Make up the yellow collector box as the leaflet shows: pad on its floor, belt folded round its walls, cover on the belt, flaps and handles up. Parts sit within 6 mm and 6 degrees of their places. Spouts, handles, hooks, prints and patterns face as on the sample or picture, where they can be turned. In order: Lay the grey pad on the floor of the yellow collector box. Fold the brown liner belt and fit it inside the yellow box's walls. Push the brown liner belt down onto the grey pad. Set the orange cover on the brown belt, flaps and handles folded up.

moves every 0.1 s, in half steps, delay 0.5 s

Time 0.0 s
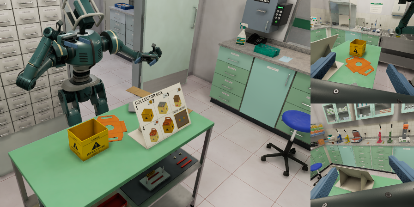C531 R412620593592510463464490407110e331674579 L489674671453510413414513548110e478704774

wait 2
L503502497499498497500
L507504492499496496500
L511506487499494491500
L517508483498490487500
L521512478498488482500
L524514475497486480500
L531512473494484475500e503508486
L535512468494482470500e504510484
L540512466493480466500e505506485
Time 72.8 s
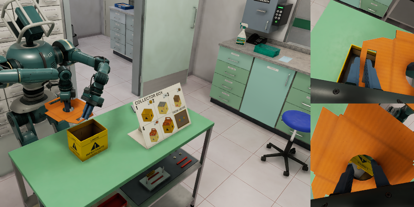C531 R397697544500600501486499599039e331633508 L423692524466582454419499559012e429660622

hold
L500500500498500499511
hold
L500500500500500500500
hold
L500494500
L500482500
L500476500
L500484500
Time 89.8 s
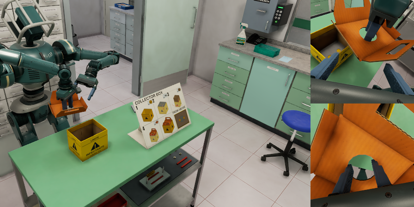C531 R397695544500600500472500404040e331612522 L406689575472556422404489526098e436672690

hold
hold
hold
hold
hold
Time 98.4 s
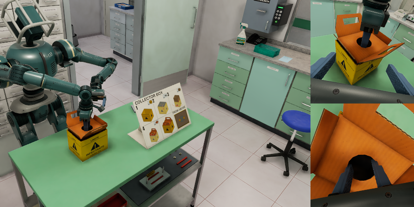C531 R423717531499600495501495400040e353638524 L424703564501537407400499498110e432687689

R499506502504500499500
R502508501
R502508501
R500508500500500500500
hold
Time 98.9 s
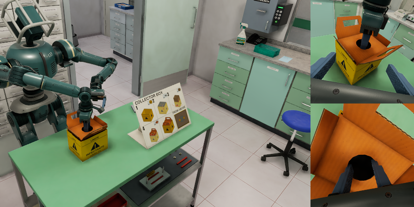C531 R423719531500600498501498400040e353639523 L424703564501537407400499498110e432687689

hold
hold
hold
hold
hold
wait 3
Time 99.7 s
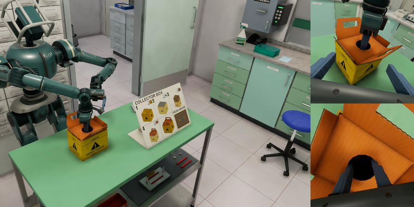C531 R423719531500600500501500400040e353640523 L423703564501537407400499498110e432687689

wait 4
R500514500
R500520500
R500526500
R500532500
R500538500
R500542500
R500544500
R500546500
R500538500
R500514500
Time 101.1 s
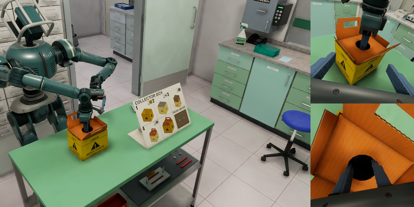C531 R423720531500600499501499400040e353641523 L423702564502537407400499498110e432687689

R500506500
R500506500
hold
hold
hold
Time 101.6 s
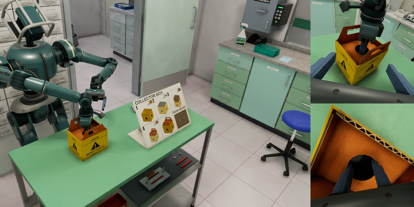C531 R424726531500600500501500400040e354643523 L424703564501537407400499498110e432688689

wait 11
R500506500500500500490
R500506500500500500490
R500504500500500500492
hold
hold
hold
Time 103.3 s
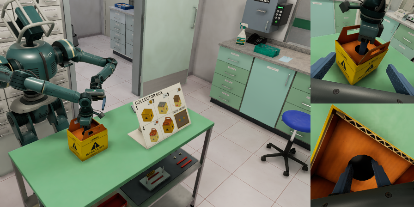C531 R424726531500600500501500400039e354644523 L423703564501537407400499498110e432687689

R500490500
R500474500
R497456501 L500498506
R494442504 L499494515
R490422509 L499490525
R487402512 L499486532
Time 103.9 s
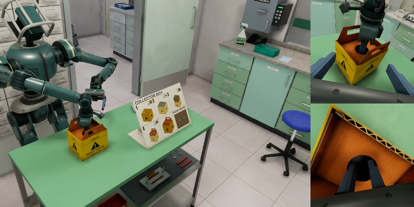C531 R423726531500600500501500400027e354643523 L424703564501537407400499498110e432687689

R480396518 L500484536
R468402529e466436507 L501484539
R465418532 L500486536e491468535
R469440527 L499490527
R481464517 L501494515
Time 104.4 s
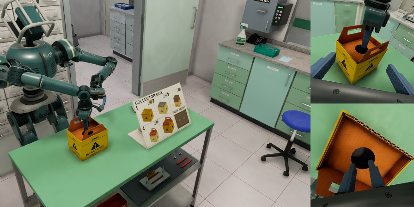C531 R422711532500600500501500400027e350634522 L424701568502537407400499498110e431685694

R492486505
L500500500
hold
hold
R500500500500500500540
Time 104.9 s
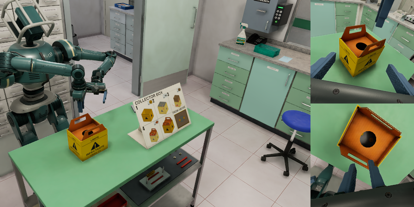C531 R415689539500600500501500400027e342621523 L423698576502537407400499498110e429678702

R500500500500500500540 L500500500
R500500500500500500540
R500500500500500500540
R500500500500500500540
R500500500500500500540
R500500500500500500540
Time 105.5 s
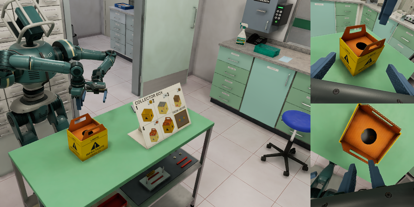C531 R414688540500600500501500400035e342621523 L423698577501537407400499498110e429678702

R500500500500500500534
hold
hold
hold
hold
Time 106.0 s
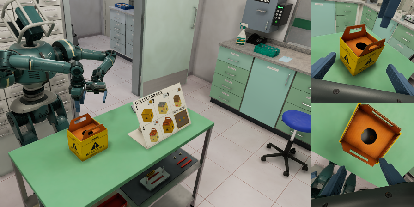C531 R414688540500600500501500400080e342621523 L423698577501537407400499498110e429678702

hold
hold
hold
hold
hold
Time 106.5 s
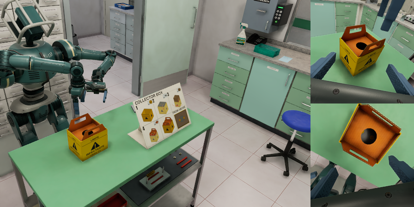C531 R414688540500600500501500400110e342621523 L423698577501537407400499498110e429678702

hold
hold
hold
hold
hold
